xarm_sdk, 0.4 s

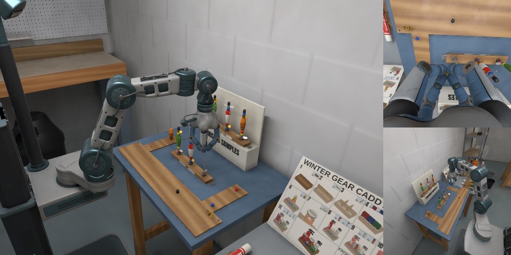R 489 -312 193, 0 0 -100, 67 74 0, 7, tips 0 -12 157, 13 0 158, 0 13 157, -14 0 158. Base. Camera -91 -1057 784, 50 72 -47, 82 -57 1
arm.set_servo_cartesian([489.0, -312.2, 193.2, -179.9, 0.3, 137.9])
arm.set_gripper_position(35)
arm.move_thumb(0.0, -12.5, 157.5)
arm.move_index(13.4, 0.0, 157.8)
arm.move_middle(0.0, 13.1, 156.9)
arm.move_ring(-13.8, 0.0, 157.6)
base.move(0.0, 0.0, 0.0)

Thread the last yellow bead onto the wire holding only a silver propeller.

arm.set_servo_cartesian([522.5, -276.7, 209.6, -180.0, 0.2, 135.9])
arm.set_gripper_position(0)
arm.move_thumb(0.0, -7.1, 154.3)
arm.move_index(4.6, 0.0, 153.7)
arm.move_middle(0.0, 6.7, 153.2)
arm.move_ring(-4.7, 0.0, 153.3)
